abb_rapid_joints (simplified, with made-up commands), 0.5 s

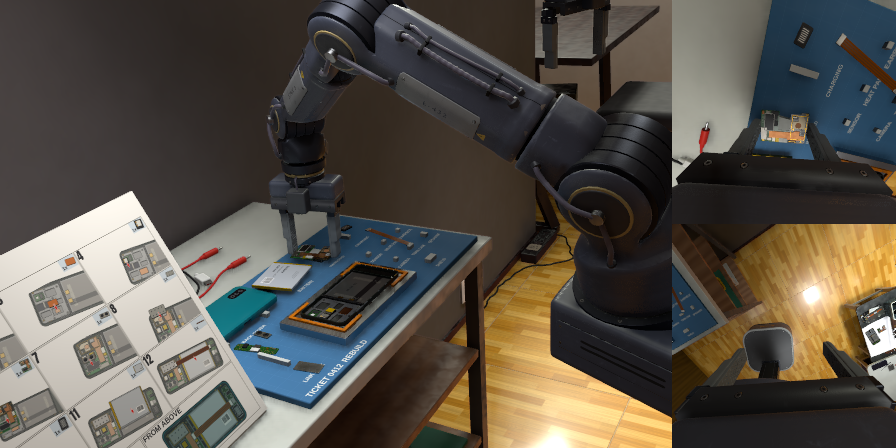R joints -15 16 1 92 -20 78 21, 439 -182 265, 0 0 -100, 0 -100 0, 110. L joints 17 51 14 74 -38 58 -43, 572 293 27, 0 1 -100, -83 -56 0, 65. Torso joints 512. Base. Camera -434 877 557, 78 -49 -39, -57 -82 -10
T_ROB_R: MoveAbsJ [-14.8,16.2,0.6,92.5,-20.0,77.6,20.8], v10, fine, tool0;
T_ROB_R: g_MoveTo 110.0;
T_ROB_L: MoveAbsJ [17.4,51.1,14.4,74.4,-37.6,58.4,-43.2], v10, fine, tool0;
T_ROB_L: g_MoveTo 65.3;
Set_torso [512.1];
Set_base [0.0,0.0,0.0];

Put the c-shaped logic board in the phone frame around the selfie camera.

T_ROB_L: MoveAbsJ [16.7,47.2,12.6,76.9,-34.9,58.8,-34.2], v40, fine, tool0;
T_ROB_L: g_MoveTo 63.1;
